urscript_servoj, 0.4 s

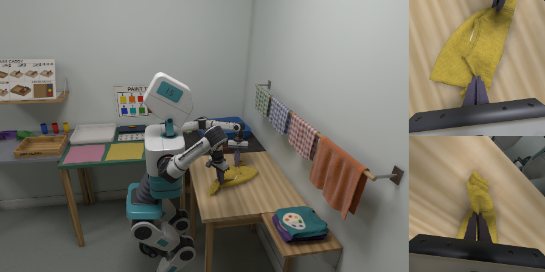R joints 139 17 -131 126 -70 43 58, 368 -61 35, 18 10 -98, -50 87 0, 4. L joints 83 31 -73 82 93 -94 -56, 516 117 31, -6 -23 -97, -96 28 0, 2. Torso joints 209. Base. Camera -12 -1416 1024, 17 88 -44, 98 -18 2
servoj([2.4208, 0.2957, -2.2896, 2.1969, -1.2247, 0.7534, 1.0185]) # right
rq_move(247) # right
servoj([1.4431, 0.5444, -1.2826, 1.4266, 1.6310, -1.6343, -0.9720]) # left
rq_move(250) # left
set_torso([0.209])
set_base([0.000, 0.000, 0.0000])

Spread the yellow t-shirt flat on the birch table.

servoj([2.4210, 0.2804, -2.2794, 2.1967, -1.2226, 0.7514, 1.0356]) # right
rq_move(245) # right
servoj([1.4387, 0.5576, -1.2802, 1.4505, 1.6321, -1.6337, -0.9620]) # left
rq_move(255) # left
